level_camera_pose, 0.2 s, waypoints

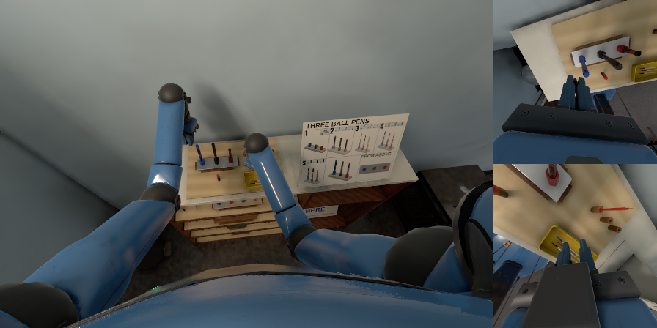R 37 750 462, 3 96 27, 54 -24 81, 20. L -225 660 511, -1 100 0, 95 1 -32, 8. Base. Camera 859, 0 85 52, 100 0 0
R509688365503596527554476581020 L444665378499600500595501468008 B500500500

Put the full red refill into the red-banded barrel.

R510685371490585552582478553020 L444665378500600500594500467000
